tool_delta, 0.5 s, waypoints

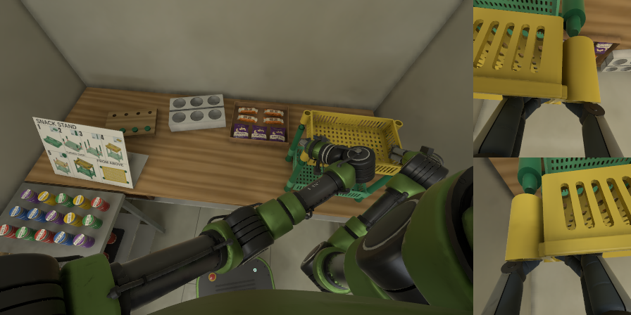R 563 634 397, 11 66 74, -99 0 15, 0, tips 0 -6 145, 12 7 146, -12 7 146. L 269 633 441, 11 66 75, -99 0 15, 0, tips 0 7 144, 12 -6 145, -12 -6 146. Base. Camera 975, 0 86 51, 100 0 0

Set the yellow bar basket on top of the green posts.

R518501521500499500500t500533478i500471482m500471481 L518501521500499500500t500465474i500526484m500531480 B500500500
